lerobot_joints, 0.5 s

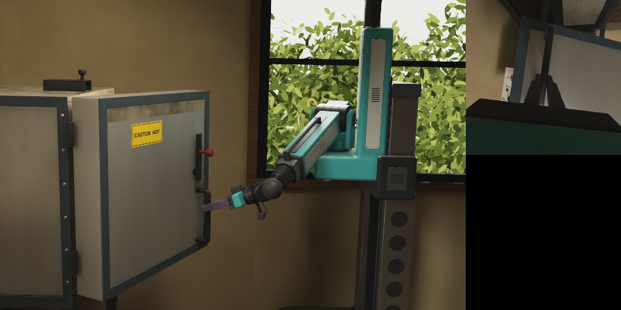R joints -57 67 20 105 70 -72, 557 331 898, 88 -32 -36, 34 94 0, 18. Torso joints 686. Camera 441 2307 1425, 1 -99 -16, -100 -1 2
{"j1.pos": -56.8, "j2.pos": 66.9, "j3.pos": 20.3, "j4.pos": 105.2, "j5.pos": 70.1, "j6.pos": -72.2, "grip.pos": 14, "t1.pos": 686.0}

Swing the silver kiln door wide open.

{"j1.pos": -69.6, "j2.pos": 68.6, "j3.pos": 63.6, "j4.pos": 109.0, "j5.pos": 80.4, "j6.pos": -70.7, "grip.pos": 9, "t1.pos": 686.1}
